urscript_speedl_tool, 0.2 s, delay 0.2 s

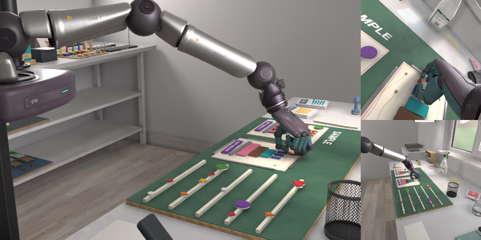R 299 452 1206, -10 99 6, 87 12 -49, 6, tips 18 31 106, 18 61 108, 6 43 70, -9 40 62, -21 40 56. Camera 1216, 0 28 96, 100 1 0

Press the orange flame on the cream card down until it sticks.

speedl(in_tool([0.002, -0.086, 0.013, 0.06, 0.00, 0.00]), a=5)
rq_move(210)
set_thumb([0.000, -0.008, 0.002])
set_index([-0.002, 0.022, -0.005])
set_middle([0.000, 0.000, 0.013])
set_ring([0.000, 0.000, 0.006])
set_little([0.000, 0.002, 0.008])
